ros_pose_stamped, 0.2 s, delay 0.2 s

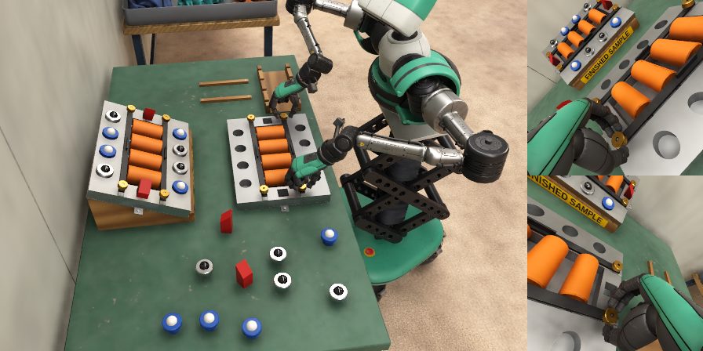R 433 -7 54, 1 -1 -100, 97 -22 1, 26, tips 14 26 124, 24 68 125, 6 66 125, -10 41 61, -21 40 56. L 428 333 53, 0 1 -100, -97 23 0, 23, tips 18 -29 124, 23 -68 125, 5 -66 125, -11 -43 56, -22 -42 51. Base. Camera 657 1311 1061, -8 -71 -70, -99 12 0
right_pose: {position: {x: 0.4327, y: -0.0072, z: 0.0541}, orientation: {x: 0.782, y: 0.623, z: 0.001, w: 0.004}}
right_gripper: {position: 0.0264}
right_thumb: {thumb_x: 0.0142, thumb_y: 0.0258, thumb_z: 0.1241}
right_index: {index_x: 0.0239, index_y: 0.0681, index_z: 0.1250}
right_middle: {middle_x: 0.0061, middle_y: 0.0664, middle_z: 0.1250}
right_ring: {ring_x: -0.0100, ring_y: 0.0407, ring_z: 0.0606}
right_little: {little_x: -0.0212, little_y: 0.0397, little_z: 0.0556}
left_pose: {position: {x: 0.4281, y: 0.3331, z: 0.0532}, orientation: {x: -0.620, y: 0.785, z: 0.003, w: 0.003}}
left_gripper: {position: 0.0230}
left_thumb: {thumb_x: 0.0181, thumb_y: -0.0291, thumb_z: 0.1239}
left_index: {index_x: 0.0232, index_y: -0.0677, index_z: 0.1252}
left_middle: {middle_x: 0.0050, middle_y: -0.0664, middle_z: 0.1248}
left_ring: {ring_x: -0.0105, ring_y: -0.0432, ring_z: 0.0558}
left_little: {little_x: -0.0221, little_y: -0.0419, little_z: 0.0509}
base: {forward: 0.0000, left: 0.0000, turn_left: 0.000}

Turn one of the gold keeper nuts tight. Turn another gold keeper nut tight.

right_pose: {position: {x: 0.4322, y: -0.0080, z: 0.0538}, orientation: {x: 0.592, y: 0.806, z: 0.003, w: 0.002}}
right_gripper: {position: 0.0233}
right_thumb: {thumb_x: 0.0147, thumb_y: 0.0295, thumb_z: 0.1245}
right_index: {index_x: 0.0238, index_y: 0.0668, index_z: 0.1249}
right_middle: {middle_x: 0.0063, middle_y: 0.0640, middle_z: 0.1251}
right_ring: {ring_x: -0.0100, ring_y: 0.0406, ring_z: 0.0654}
right_little: {little_x: -0.0213, little_y: 0.0386, little_z: 0.0595}
left_pose: {position: {x: 0.4299, y: 0.3324, z: 0.0532}, orientation: {x: -0.806, y: 0.592, z: -0.002, w: 0.005}}
left_gripper: {position: 0.0227}
left_thumb: {thumb_x: 0.0151, thumb_y: -0.0300, thumb_z: 0.1239}
left_index: {index_x: 0.0232, index_y: -0.0653, index_z: 0.1252}
left_middle: {middle_x: 0.0060, middle_y: -0.0664, middle_z: 0.1246}
left_ring: {ring_x: -0.0100, ring_y: -0.0402, ring_z: 0.0642}
left_little: {little_x: -0.0211, little_y: -0.0394, little_z: 0.0584}
base: {forward: -0.0001, left: 0.0000, turn_left: 0.000}
